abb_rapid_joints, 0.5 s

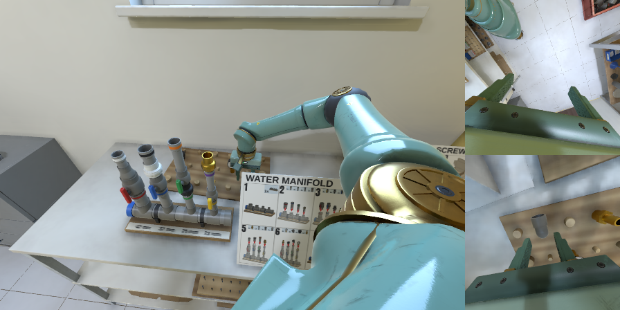R joints 92 68 -120 89 -109 68 -122, 425 -463 91, -1 0 -100, 83 56 -1, 46. L joints 125 10 63 92 7 136 15, 212 580 529, 0 0 -100, 0 100 0, 110. Torso joints 393. Base. Head -46 40. Camera 107 -61 640, 53 -55 -64, -72 -70 0
T_ROB_R: MoveAbsJ [92.2,67.9,-120.1,88.5,-108.9,68.4,-121.9], vmax, fine, tool0;
T_ROB_R: g_MoveTo 45.6;
T_ROB_L: MoveAbsJ [125.4,10.2,63.3,92.0,6.6,135.6,14.9], vmax, fine, tool0;
T_ROB_L: g_MoveTo 110.0;
Set_torso [393.2];
Set_base [0.0,0.0,0.0];
Set_head [-45.9,40.0];

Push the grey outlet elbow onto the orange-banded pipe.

T_ROB_R: MoveAbsJ [85.2,64.4,-119.3,83.5,-106.7,61.4,-120.3], vmax, fine, tool0;
Set_base [0.0,-0.1,0.0];
